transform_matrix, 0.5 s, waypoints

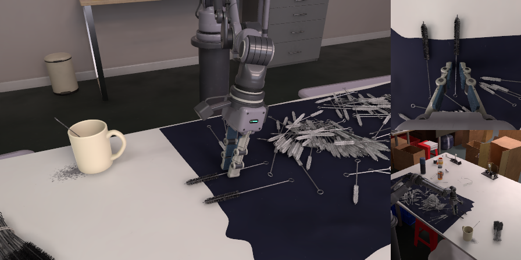R 561 -209 774, 0 -17 -98, -100 -3 1, 16. Camera 1014 -448 1150, -82 29 -50, 35 94 -3
matrix: 0.033 -0.999 -0.001 0.561 -0.984 -0.033 -0.173 -0.209 0.173 0.007 -0.985 0.774; gripper: 0.016

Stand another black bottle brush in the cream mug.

matrix: 0.033 -0.999 -0.001 0.561 -0.984 -0.033 -0.173 -0.209 0.172 0.007 -0.985 0.771
